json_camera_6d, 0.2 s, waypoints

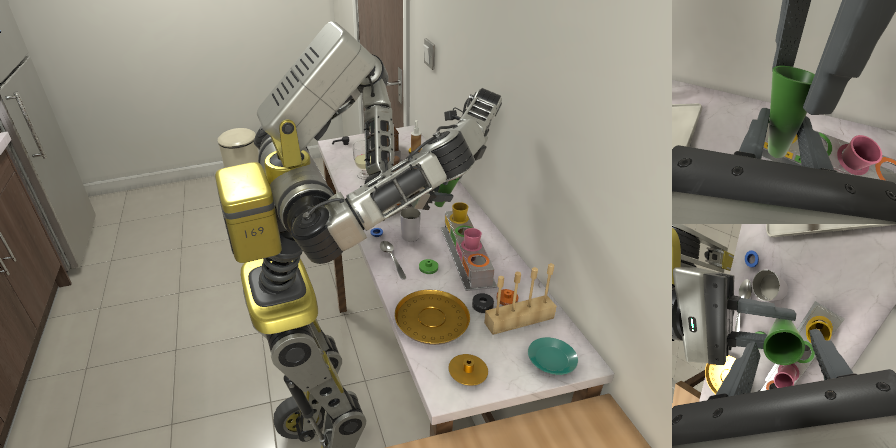R 303 -124 1375, -26 77 58, 67 -29 68, 60. L 288 -83 1406, 86 6 50, 36 63 -69, 33. Base. Camera 923, -8 -81 -58
{"right": {"position": [0.303, -0.124, 1.375], "rotation": [-0.696, -0.564, 0.444, 0.670, -0.288, 0.684], "gripper": 0.060}, "left": {"position": [0.288, -0.083, 1.406], "rotation": [0.360, -0.776, -0.519, 0.360, 0.628, -0.690], "gripper": 0.033}, "base": [0.000, 0.000, 0.000]}

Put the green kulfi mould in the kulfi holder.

{"right": {"position": [0.302, -0.124, 1.375], "rotation": [-0.696, -0.564, 0.444, 0.670, -0.287, 0.684], "gripper": 0.038}, "left": {"position": [0.288, -0.083, 1.406], "rotation": [0.360, -0.775, -0.519, 0.359, 0.628, -0.690], "gripper": 0.030}, "base": [0.000, 0.000, 0.000]}
